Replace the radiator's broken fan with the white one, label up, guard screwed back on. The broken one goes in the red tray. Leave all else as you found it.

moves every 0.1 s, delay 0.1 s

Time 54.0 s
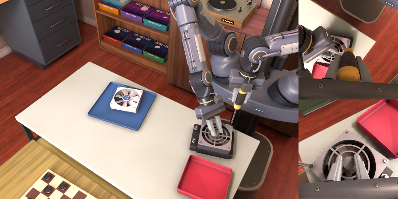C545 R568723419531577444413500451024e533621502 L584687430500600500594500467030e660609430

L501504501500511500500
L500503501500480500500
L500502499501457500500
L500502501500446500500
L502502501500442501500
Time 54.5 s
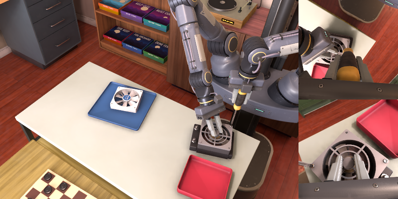C545 R568723419531577444413500451024e533621502 L584688429501600501600499503030e659608432

L502502502499443501500
L501502501500442501500
L500502501500442500500
L500502500500442500500
L500502500500443500500
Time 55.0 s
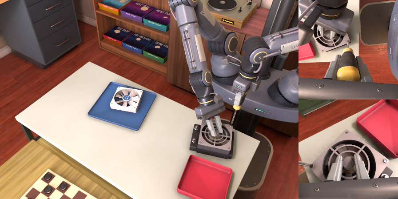C545 R568723419531577444413500451024e533621502 L584688430501600500560499580030e659606436

L501502500500442501500
L501502501499442501500
L500502501499442500500
L500502501499443500500
L500502499500442500500
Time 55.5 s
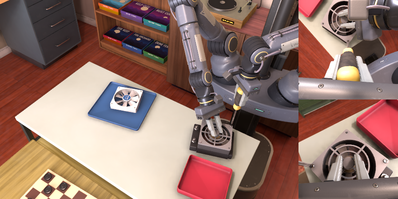C545 R568723419531577444413500451024e533621502 L584688430501600501455500589030e657604443

L500502501499443500500
L500502501499442500500
L501502500499442500500
L502502499500442501500
L501502499500442500500
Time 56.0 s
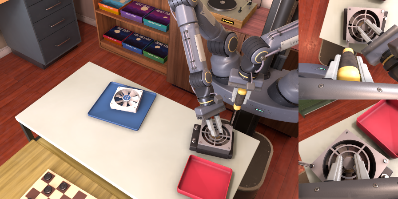C545 R568723419531577444413500451024e533621502 L584688430500600501402500520030e656603447

L500502501499443499500
L500502501499442499500e491499516
L501502501499443500500
L501502499500442500500
L501502499500445500500
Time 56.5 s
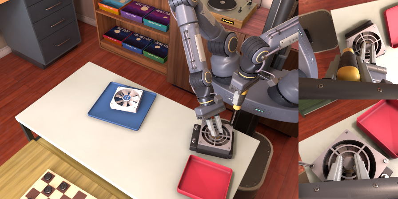C545 R568723419531577444413500451024e533621502 L584688430500600500430500429030e653603454

L501502500500464500500
hold
hold
L501502501500499500500
hold
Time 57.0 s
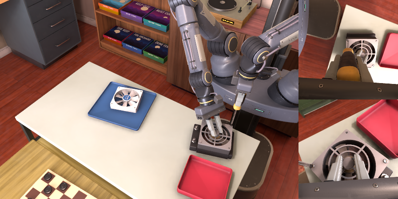C545 R568723419531577444413500451024e533621502 L584688430500600500464500407030e652602457

hold
L501499500
L501496501500503500500
L503496501500522501500
L502497501500542501500
L501499501500554500500
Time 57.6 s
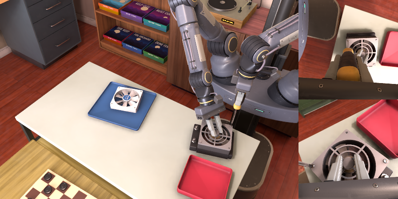C545 R568723419531577444413500451024e533621502 L584687430500600500447500416030e654602455

L501499501500556500500
L501499500501556500500
L501499500501555500500
L501499501500556500500
L502499501500556501500
